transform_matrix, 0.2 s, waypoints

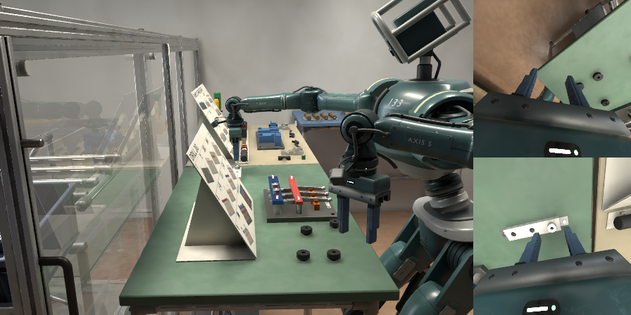R 555 -522 69, -1 0 -100, 0 -100 0, 46. L 297 402 133, 0 0 -100, 62 -79 0, 56. Base. Camera 505 1224 493, 3 -97 -24, -100 -2 -4
right matrix: 1.000 -0.004 -0.007 0.555 -0.004 -1.000 0.003 -0.522 -0.007 -0.003 -1.000 0.069; gripper: 0.046
left matrix: 0.785 0.619 0.001 0.297 0.619 -0.785 0.003 0.402 0.003 -0.002 -1.000 0.133; gripper: 0.056
base: 0.000 0.000 0.000

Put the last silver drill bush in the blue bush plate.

right matrix: 1.000 -0.004 -0.007 0.555 -0.004 -1.000 0.004 -0.521 -0.007 -0.004 -1.000 0.049
left matrix: 0.785 0.619 0.001 0.297 0.619 -0.785 0.004 0.402 0.003 -0.002 -1.000 0.133
